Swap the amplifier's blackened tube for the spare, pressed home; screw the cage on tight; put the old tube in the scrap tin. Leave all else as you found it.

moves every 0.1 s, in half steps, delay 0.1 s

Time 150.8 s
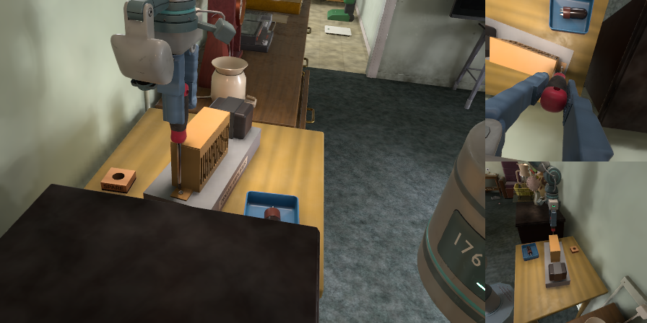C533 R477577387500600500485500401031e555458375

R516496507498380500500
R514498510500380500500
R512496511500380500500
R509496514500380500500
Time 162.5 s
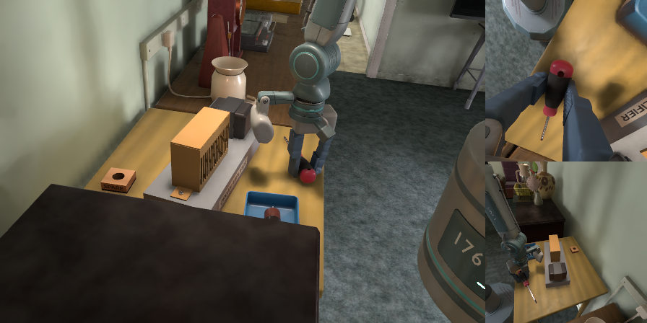C533 R536629429500600501401500483031e558473413

R502498498
hold
hold
R502494500
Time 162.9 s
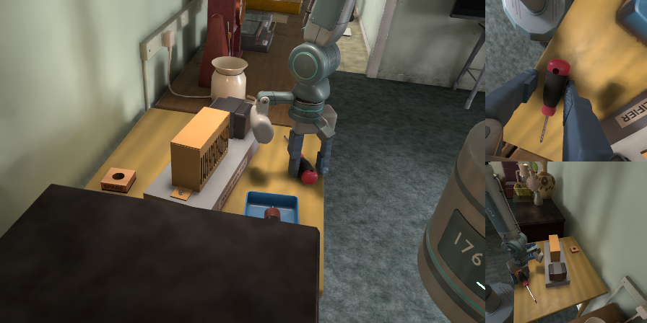C533 R536629429500600500401500483047e558473413

R500490500
R500478498
R500464498
R500444498
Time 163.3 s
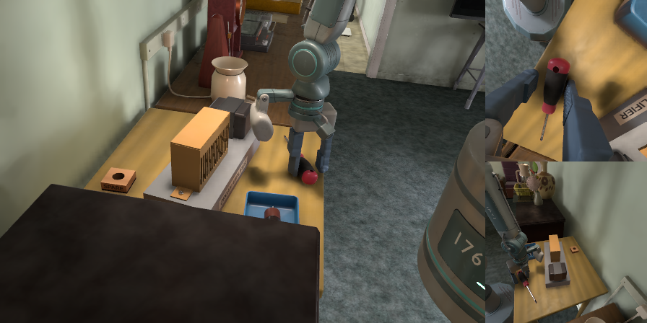C533 R535628429500600500401500483047e559472413

R500432498
R500422498
R502420498
R502426500
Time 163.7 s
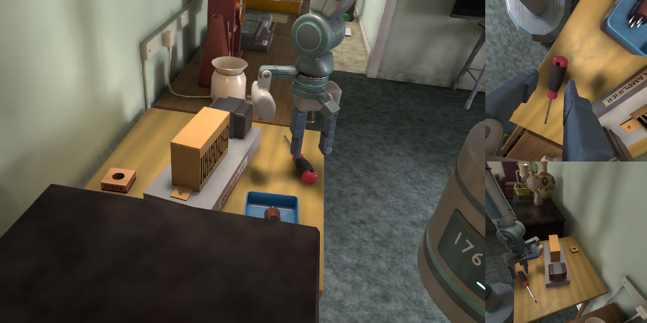C533 R535614429500600500401500483047e565462407

R502438500
R502456500
R502472498
R502484498
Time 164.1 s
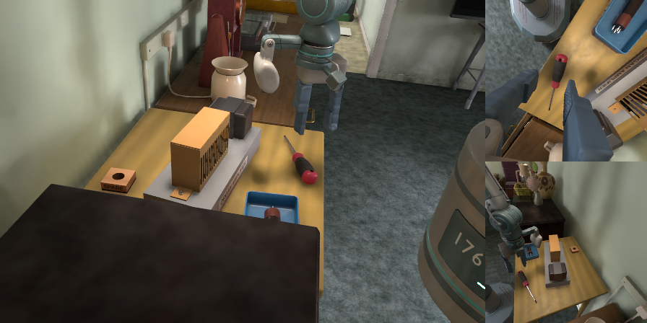C533 R535601429500600500401500483047e572453402

hold
hold
hold
R502498500
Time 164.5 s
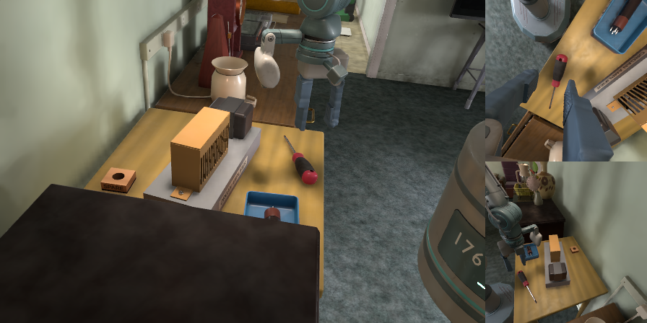C533 R535600429500600500401500483047e573452401

hold
hold
hold
hold
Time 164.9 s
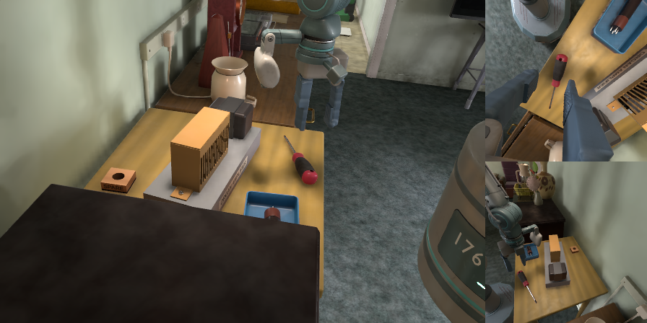C533 R535600429500600500401500483047e573452401

hold
hold
hold
hold
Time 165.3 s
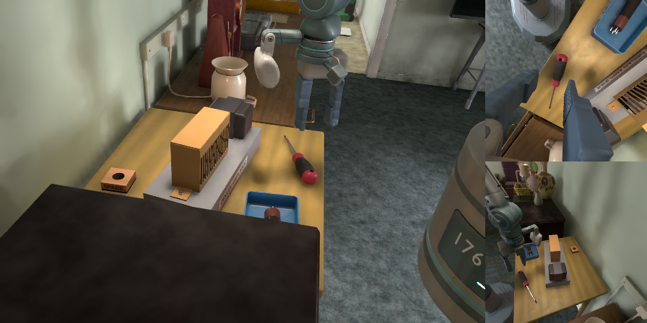C533 R535600429500600500401500483047e573452401

done
